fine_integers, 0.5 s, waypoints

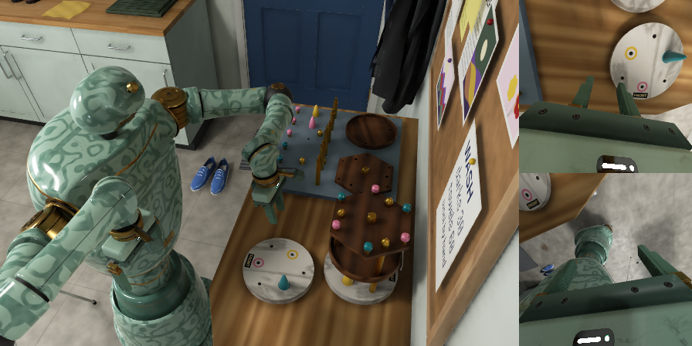R 273 -200 245, 0 0 -100, 0 -100 0, 110. L 446 133 112, 19 -3 -98, -1 -100 2, 42. Base. Camera 744 -541 1016, -32 63 -71, 91 41 -5
27333,-20031,24453,-31404,-7,28,11000,44614,13251,11209,31012,-62,3051,4234,0,0,0

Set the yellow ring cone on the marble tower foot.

27363,-20043,24487,-31417,-5,14,11000,43037,33578,11721,31159,2643,2023,4234,-4,-15,-1
